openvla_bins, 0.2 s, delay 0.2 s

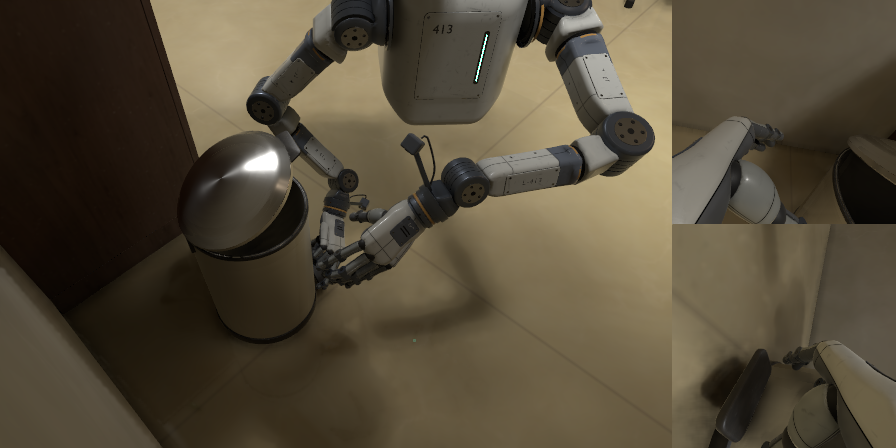R -55 104 1205, -65 67 36, 42 71 -57, 96, tips 15 -13 123, 24 105 124, 6 107 125, -10 40 66, -21 39 60. L 8 29 815, -69 15 71, 43 -70 57, 96, tips 15 12 123, 21 -106 124, 4 -107 125, -12 -107 122, -28 -104 102. Camera 1066, -2 -63 -77

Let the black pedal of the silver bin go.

107 135 123 128 128 128 255 128 128 128 128 128 128 128 128 128 128 128 128 128 128 129 128 128 128 128 128 128 255 128 128 128 128 128 128 128 128 128 128 128 128 128 128 128
